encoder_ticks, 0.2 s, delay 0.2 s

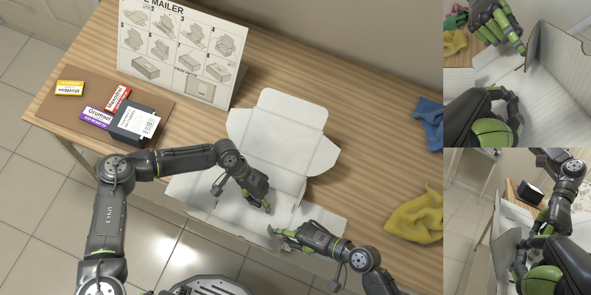R joints 28 57 -49 109 104 -47 -48, 371 -130 830, -7 35 -94, 29 90 31, 0, tips 33 78 95, 28 111 121, 5 40 64, -10 38 58, -22 38 54. L joints 71 28 -91 81 107 -55 -49, 453 31 810, -11 2 -99, 5 100 2, 0, tips 32 -78 95, 29 -110 121, 5 -40 64, -10 -37 59, -22 -37 55. Torso joints 409. Base. Camera 117 -10 2058, 34 14 -93, 37 -93 0
2372,2697,1489,3293,3227,1509,1499,0,33,78,95,28,111,121,5,40,64,-10,38,58,-22,38,54,2856,2371,1011,2972,3261,1420,1488,0,32,-78,95,29,-110,121,5,-40,64,-10,-37,59,-22,-37,55,409,0,0,2048

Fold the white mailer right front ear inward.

2472,2629,1426,3259,3193,1348,1582,0,33,78,95,30,111,120,5,40,64,-10,38,59,-22,38,54,2860,2363,997,2972,3245,1419,1503,0,33,-78,95,27,-105,123,5,-40,64,-10,-38,59,-21,-37,55,408,0,0,2048
